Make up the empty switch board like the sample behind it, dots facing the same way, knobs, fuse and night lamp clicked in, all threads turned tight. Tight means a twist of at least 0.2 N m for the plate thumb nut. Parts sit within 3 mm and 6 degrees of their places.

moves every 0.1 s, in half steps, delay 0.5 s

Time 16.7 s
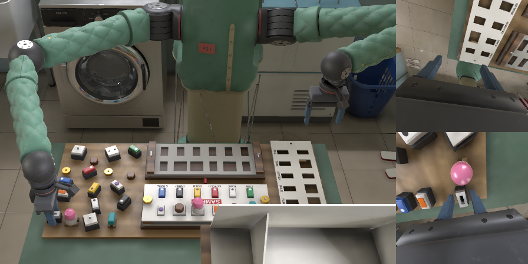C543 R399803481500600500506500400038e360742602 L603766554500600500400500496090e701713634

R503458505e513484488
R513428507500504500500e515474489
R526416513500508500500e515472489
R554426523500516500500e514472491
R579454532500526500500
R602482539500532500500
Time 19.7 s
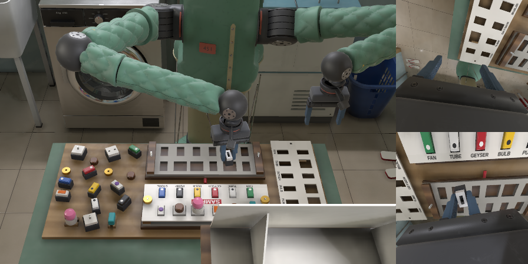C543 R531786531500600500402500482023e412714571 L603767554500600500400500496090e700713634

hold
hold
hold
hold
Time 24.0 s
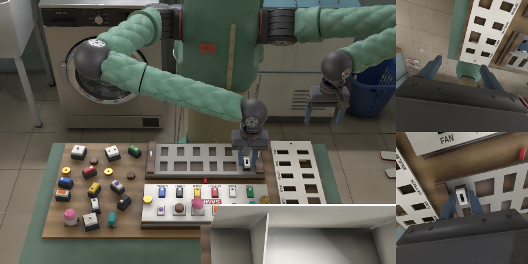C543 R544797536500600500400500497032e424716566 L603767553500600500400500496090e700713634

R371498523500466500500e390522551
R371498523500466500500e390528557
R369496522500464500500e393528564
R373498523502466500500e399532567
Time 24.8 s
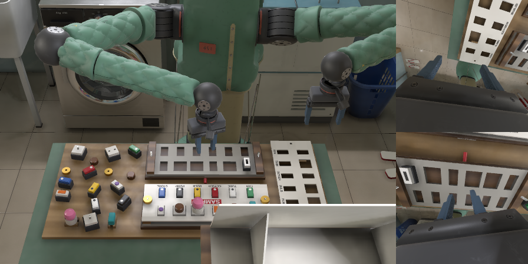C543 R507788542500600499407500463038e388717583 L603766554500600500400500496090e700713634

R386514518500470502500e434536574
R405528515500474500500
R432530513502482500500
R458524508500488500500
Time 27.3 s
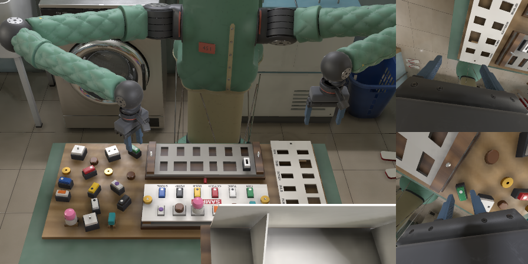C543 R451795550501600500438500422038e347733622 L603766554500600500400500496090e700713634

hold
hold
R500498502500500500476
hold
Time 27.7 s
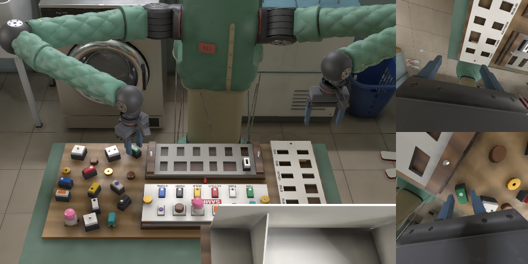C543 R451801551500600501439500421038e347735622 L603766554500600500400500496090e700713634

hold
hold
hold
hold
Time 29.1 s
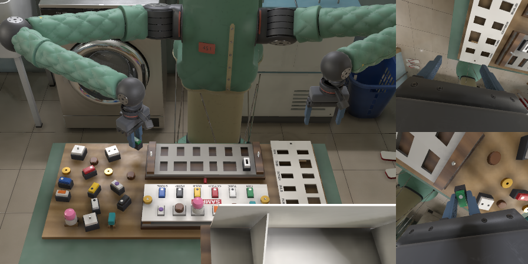C543 R453791552500600500444500417023e348731621 L603766554500600500400500496090e700713634

R624496505500414498500e594498409
R619498506500416498500e592502417
R618498503500416498500e598506420
R620498502500414498500e606508421
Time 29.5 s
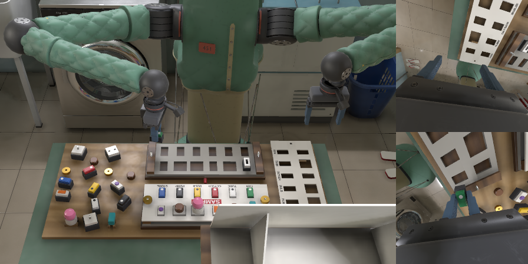C543 R473785552499600500488500401023e360725606 L603767553500600500400500496090e700713634

R620498504500414498500e606512428
R622498504498414498500e610516432
R615500505498418498500e608518440
R604506503500426498500
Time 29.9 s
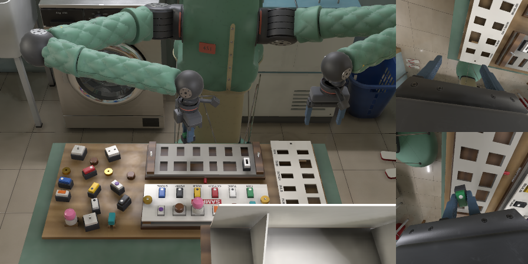C543 R496785552499600500541501409023e379724588 L603767553500600500400500496090e700713634

R577522501500442498500
R555540503498458498500
R526542503498478500500
R509530504
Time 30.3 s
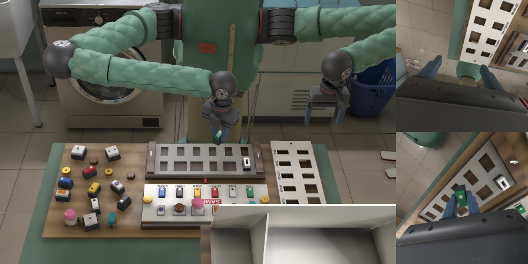C543 R525785552499600500590501457023e401724573 L603767553500600500400500496090e700713634

R500514502
hold
R498498502
hold
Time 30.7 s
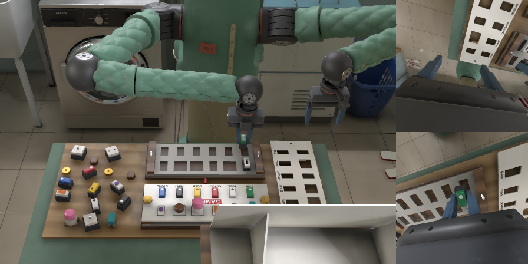C543 R543790552500600500600500500023e417729565 L603767554500600500400500496090e700713634

hold
hold
R495496503
hold
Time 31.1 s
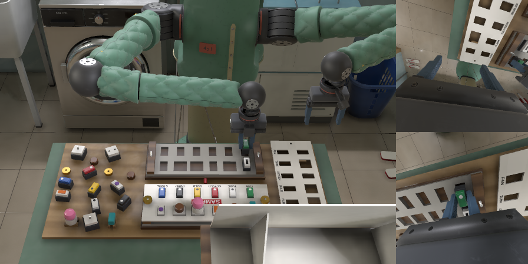C543 R544795552500600500600500503023e419732564 L603766554500600500400500496090e700713634

hold
R498498502
hold
hold
hold
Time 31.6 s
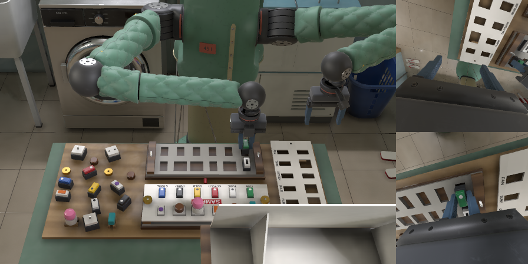C543 R544795552500600500600500503023e418732564 L603766554500600500400500496090e700713634

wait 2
R499502504
R499508504500498500500
R500512502
R498512502
R498512502
R497512504
R498508502
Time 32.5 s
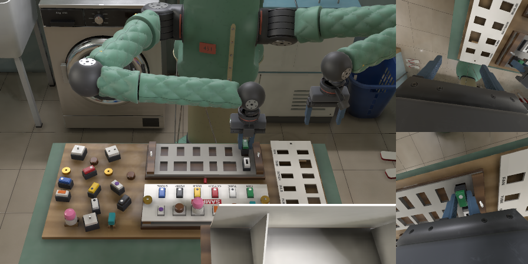C543 R544796553500600500600500503023e418732564 L603766554500600500400500496090e700713634

R498504502
Re507504497
hold
hold
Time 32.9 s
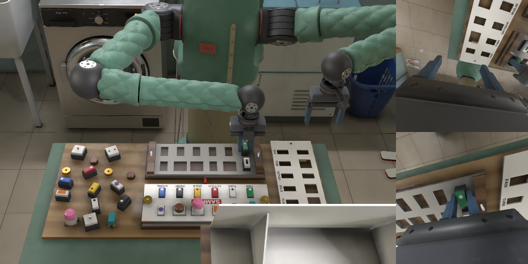C543 R544799552500600500600500504023e418734563 L603766554500600500400500496090e700713634

R498498502500500500510
R498498502500500500509
hold
hold
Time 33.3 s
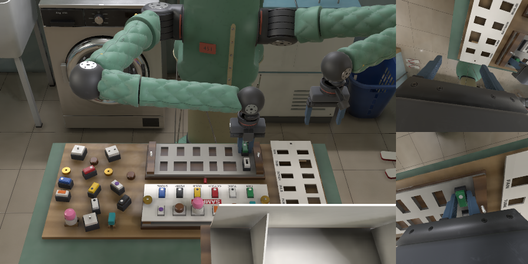C543 R544800552500600499600500504023e418734563 L603766554500600500400500496090e700713634

hold
hold
hold
hold
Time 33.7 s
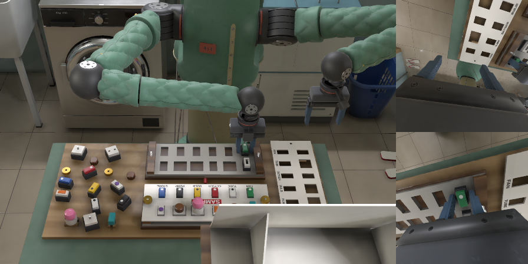C543 R544800552500600499600500504032e418734563 L603767554500600500400500496090e700713634

R499480504
R497460504
R483444503
R465442501
R435456499500502498500e444486525
R411480498500504498500e422500533
R386496497500504500500e401512543
R372498498500504500524e393516554
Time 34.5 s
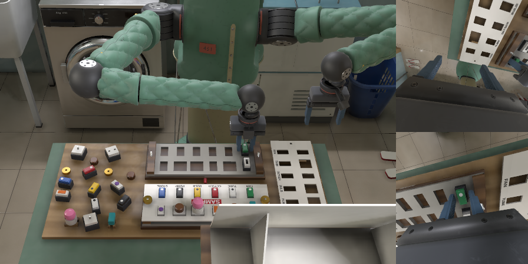C543 R544796553500600499600500504032e418732564 L603767553500600500400500496090e700713634

R366498497500506500500e392520562
R364498497502506500500e390520570
R368498498502504500500e400520572
R368498498500504502500e403522576
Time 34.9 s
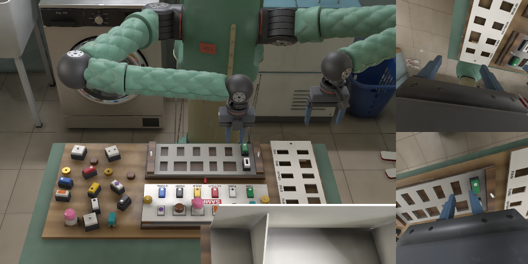C543 R534788552500600499600500503032e406729569 L603766554500600500400500496090e700713634

R366498497500506502500e408522581
R364498499500506500500e411524588
R362498498500506500500e416524591
R368498498e427524587
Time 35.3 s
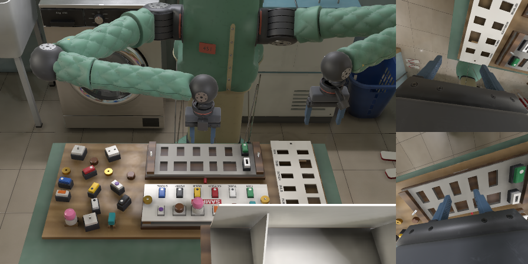C543 R505789551501600500600499499056e382732583 L603766554500600500400500496090e700713634

R366498495500504500500e433524590
R366498495500506500500e441524588
R362498496500506502500e448524587
R364498499500504502500e454522585
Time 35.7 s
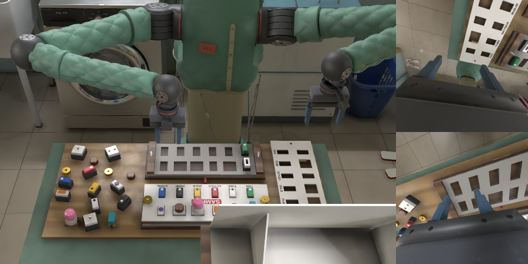C543 R480789550500600500600500495056e361736602 L603767554500600500400500496090e700713634

R366498497500504500500e459520583
R368498498500506500500
R382504498
R398510498500504502500
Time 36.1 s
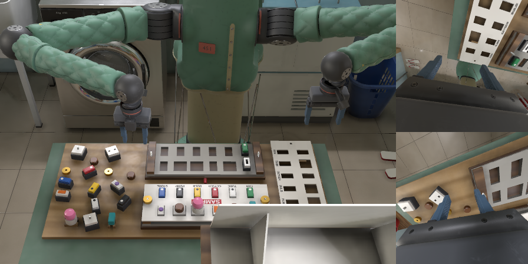C543 R449789549501600500600499492056e345740622 L603766554500600500400500496090e700713634

R431514498
R459516500
R484510501
hold
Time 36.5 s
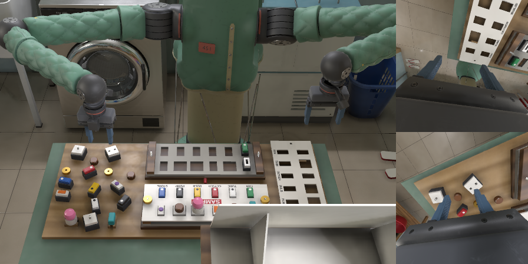C543 R425789548501600500599499489056e336744642 L603766554500600500400500496090e700713634

hold
R502496502
hold
hold
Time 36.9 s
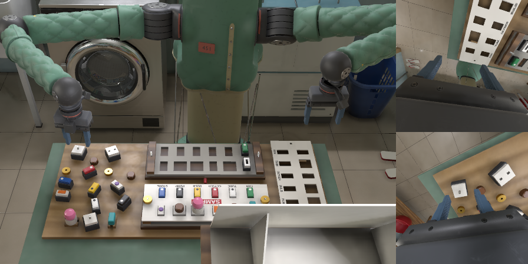C543 R405792548501600500599499487056e332748651 L602766554500600500400500496090e700713634

R504496501
hold
R504496501
hold
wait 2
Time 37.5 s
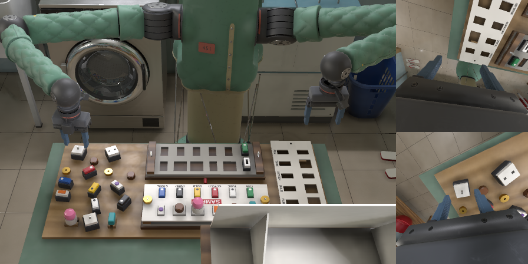C543 R404793548500600500599500486056e332748651 L603766554500600500400500496090e700713634

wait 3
R499510504500504500500
R499522506502506500500
R499536506502506500500
R502540502500502500500
R502534502e501502494
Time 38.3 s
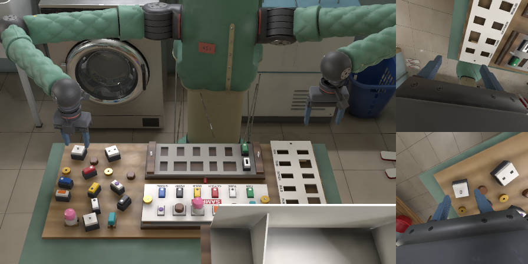C543 R405793548500600500599500487056e332748651 L603766554500600500400500496090e700713634

R502522502
R502508502
hold
hold
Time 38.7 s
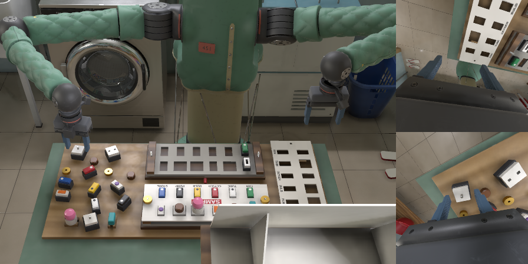C543 R404797548500600501599500483056e332750651 L603766554500600500400500496090e700713634

R500496502500500500476
hold
hold
hold
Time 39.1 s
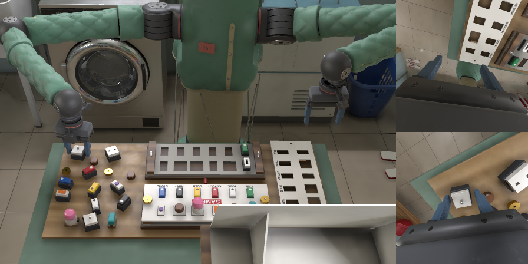C543 R404803548500600501599500483056e332750652 L603766554500600500400500496090e700713634

hold
hold
R502480502
R504458501
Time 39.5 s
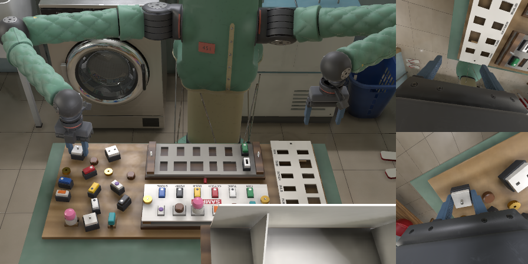C543 R404803548500600501599500483041e332750652 L603766554500600500400500496090e700713634

R514430501500504500500
R531414498500510500500
R558428495500518500500
R585454493500526500500e526468434
R610480490500532500500
R627490489500538500500
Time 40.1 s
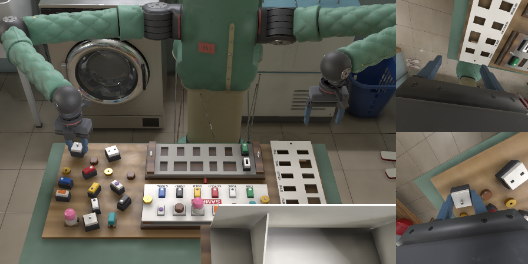C543 R405798548500600501599500483041e332750652 L602766554500600500400500496090e700713634

R631498490500540500500
R631496490500540500500e558476395
R635496489500542500500e565474393
R631496488498542500500e572472396
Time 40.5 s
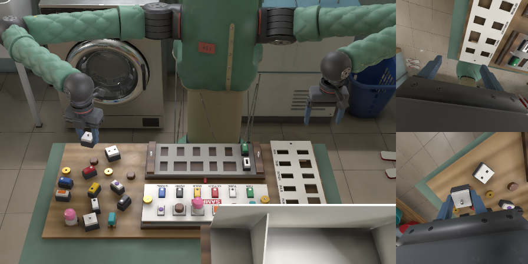C543 R418786547500600500595500469041e335745644 L603766554500600500400500496090e700713634

R633498488498542500500e578476395
R633496488500542500500e584474399
R633498490500542498500e592478400
R633498490498542498500e597480405
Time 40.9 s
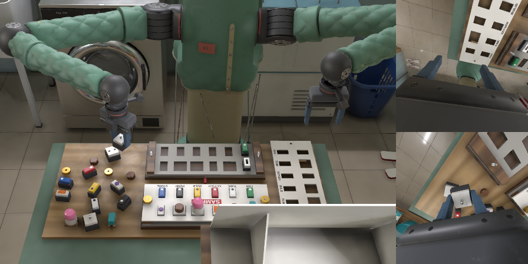C543 R445785544500600501582501443041e345739624 L603766553500600500400500496090e700713634

R631496488498540500500e600482410
R629496487500540500500e607482414
R627498489500540500500e608484422
R629498489498542498500e613486427
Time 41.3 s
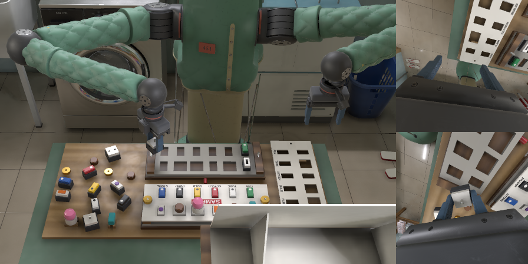C543 R473785541499600501561501421041e360733603 L603766554500600500400500496090e700713634

R620500490498540500500e609490436
R608506489498534500500e601496445
R585524493498526500500e582510456
R560540496498520498500e560522465
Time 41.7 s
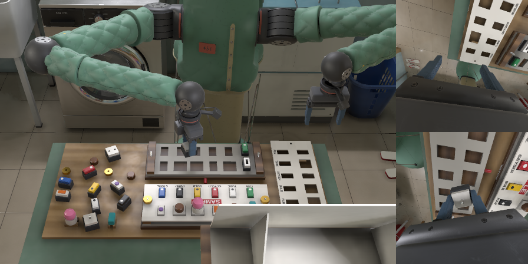C543 R497785538499600501539501408041e380728585 L603767554500600500400500496090e700713634

R529542500e533526478
R508530502
R498516502500500500500
hold
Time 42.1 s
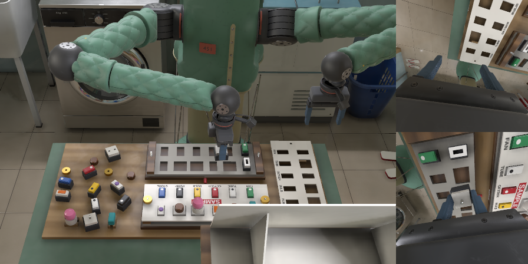C543 R525787536499600500510500401041e402724573 L603766554500600500400500496090e700713634

hold
hold
hold
hold
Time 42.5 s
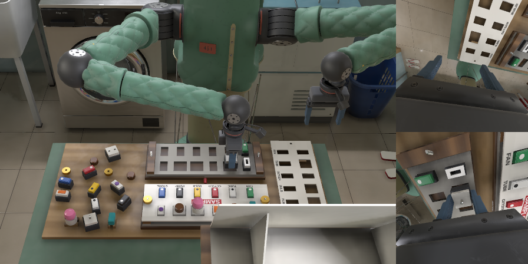C543 R531795535500600500504500400041e410727568 L603766554500600500400500496090e700713634

R495496503
R495496503
R495496503
hold
hold
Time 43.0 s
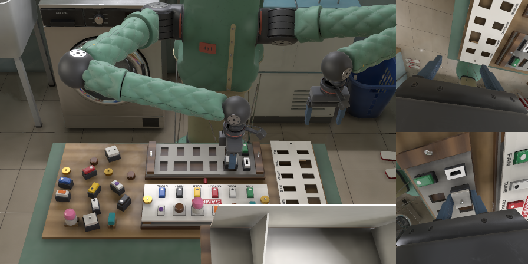C543 R532795535500600500504500400041e410727568 L603766554500600500400500496090e700713634

hold
hold
hold
hold
hold
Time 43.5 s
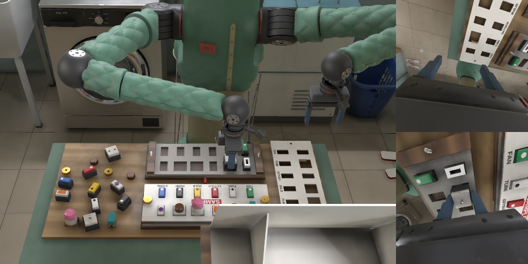C543 R531795535500600500503500400041e409727568 L603766554500600500400500496090e700713634

hold
R499498504
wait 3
R498502502
R498506502
R498510502
R500512502
R499512504
R497510504
